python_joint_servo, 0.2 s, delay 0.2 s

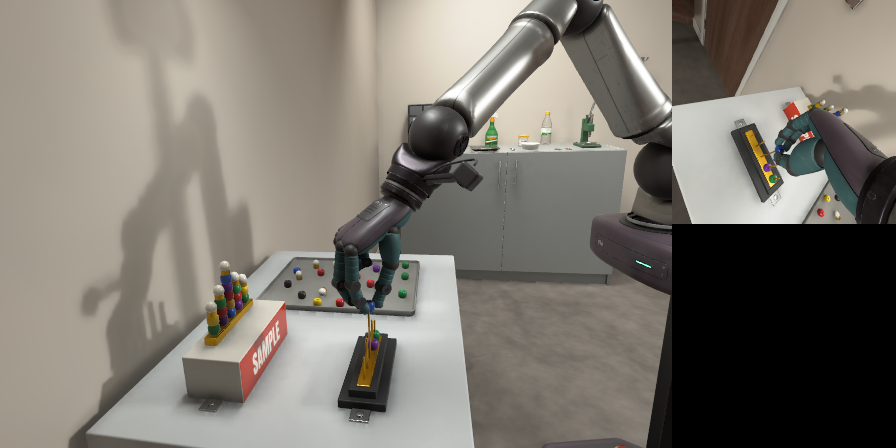R joints -1 38 27 88 -41 23 31, 631 220 110, 0 0 -100, 94 33 0, 7, tips 15 36 124, 23 58 125, 6 57 125, -10 43 56, -22 42 51. Torso joints 634. Base. Camera 691 768 365, -3 -96 -26, -100 5 -5
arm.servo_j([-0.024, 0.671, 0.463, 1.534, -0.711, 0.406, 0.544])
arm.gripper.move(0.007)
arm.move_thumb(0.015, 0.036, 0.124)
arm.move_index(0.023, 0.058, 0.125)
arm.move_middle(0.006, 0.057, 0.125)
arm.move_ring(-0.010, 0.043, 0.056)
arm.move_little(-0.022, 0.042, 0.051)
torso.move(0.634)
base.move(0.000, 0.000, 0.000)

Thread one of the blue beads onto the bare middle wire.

arm.servo_j([-0.033, 0.678, 0.446, 1.543, -0.720, 0.387, 0.556])
arm.gripper.move(0.000)
arm.move_thumb(0.015, 0.048, 0.121)
arm.move_index(0.023, 0.054, 0.124)
arm.move_middle(0.006, 0.051, 0.122)
